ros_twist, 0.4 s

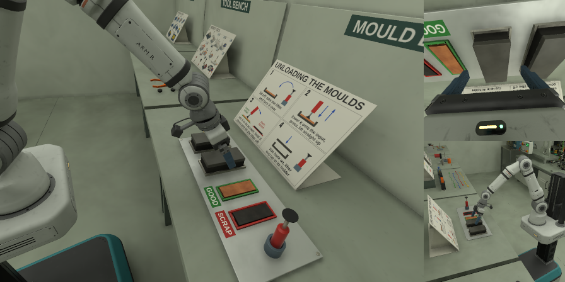R 585 -189 64, 44 -9 -89, 21 98 0, 110. Base. Camera 256 -567 452, 49 65 -58, 83 -54 9

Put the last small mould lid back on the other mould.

twist: {linear: {x: -0.140, y: -0.004, z: 0.133}, angular: {x: 0.00, y: 0.00, z: 0.00}}
gripper: {position: 0.110}
cmd_vel: {linear: {x: 0.000, y: 0.000}, angular: {z: 0.000}}
